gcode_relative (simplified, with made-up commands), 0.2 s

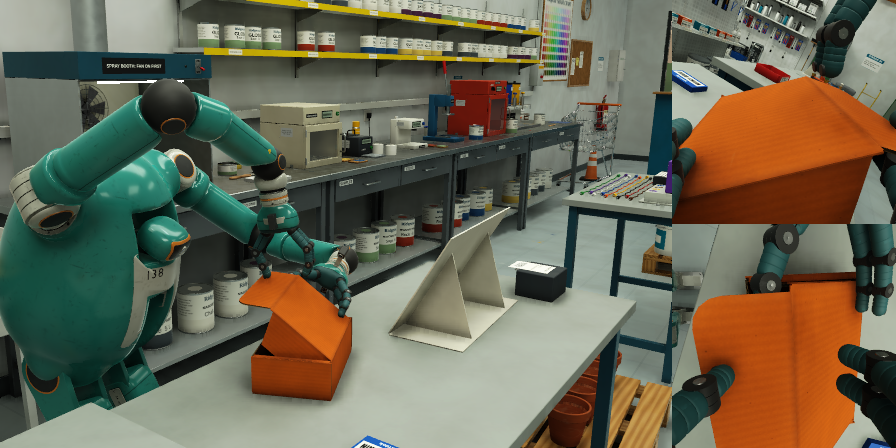R 425 30 1007, 15 3 -99, 98 11 15, 73, tips 0 -44 145, 12 46 147, -12 45 147. L 478 77 943, 0 -100 -5, -92 -2 39, 126, tips 0 72 146, 12 -72 147, -12 -72 147. Base. Camera 924 -1290 1438, -27 93 -23, 96 28 1

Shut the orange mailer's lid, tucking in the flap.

T1 G91 G1 X-0.5 Y0.1 Z-10.8 A0.4 B-3.3 C0.0 S80.5
T1 M100 (thumb) 0.0 -1.9 0.0
T2 G91 G1 X2.2 Y0.2 Z-3.5 A0.2 B-1.2 C-0.1 S125.7
